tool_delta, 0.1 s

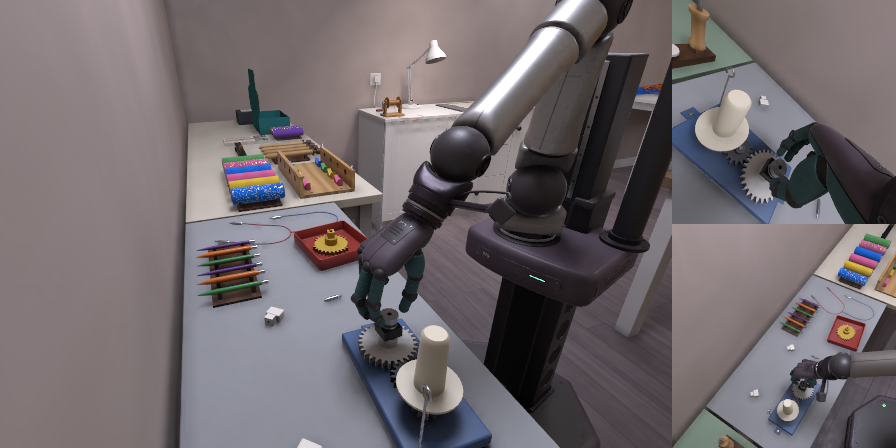R 74 346 431, 1 100 1, -88 1 -47, 33, tips 15 23 124, 24 71 125, 6 71 125, -10 41 64, -21 39 59. Camera 435, -1 43 90, 100 1 0

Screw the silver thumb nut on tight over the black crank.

R500501498499500465499t500500500i500500500m500500500r500500501l500500500
